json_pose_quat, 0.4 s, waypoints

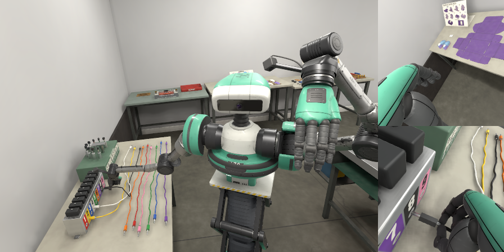R 70 -832 844, 26 -21 -94, -87 -48 -13, 0, tips 17 40 106, 19 55 108, 6 45 63, -10 44 55, -22 42 50. L 406 224 1500, 0 0 -100, -100 0 0, 96, tips 15 12 123, 21 -106 124, 4 -106 125, -13 -107 122, -28 -104 102. Base. Camera 887 200 1766, -81 -42 -40, -42 90 -9
{"right": {"position": [0.070, -0.832, 0.844], "rotation": [0.025, 0.845, -0.507, 0.166], "gripper": 0.000, "thumb": [0.017, 0.040, 0.106], "index": [0.019, 0.055, 0.108], "middle": [0.006, 0.045, 0.063], "ring": [-0.010, 0.044, 0.055], "little": [-0.022, 0.042, 0.050]}, "left": {"position": [0.406, 0.224, 1.500], "rotation": [0.001, 0.707, -0.707, -0.001], "gripper": 0.096, "thumb": [0.015, 0.012, 0.123], "index": [0.021, -0.106, 0.124], "middle": [0.004, -0.106, 0.125], "ring": [-0.013, -0.107, 0.122], "little": [-0.028, -0.104, 0.102]}, "base": [0.000, 0.000, 0.000]}

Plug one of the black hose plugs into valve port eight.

{"right": {"position": [0.086, -0.852, 0.849], "rotation": [0.026, 0.845, -0.507, 0.168], "thumb": [0.023, 0.068, 0.083], "index": [0.026, 0.029, 0.085], "middle": [0.006, 0.045, 0.062]}, "left": {"position": [0.407, 0.223, 1.500], "rotation": [0.000, 0.707, -0.707, 0.000]}, "base": [0.000, 0.000, -0.001]}
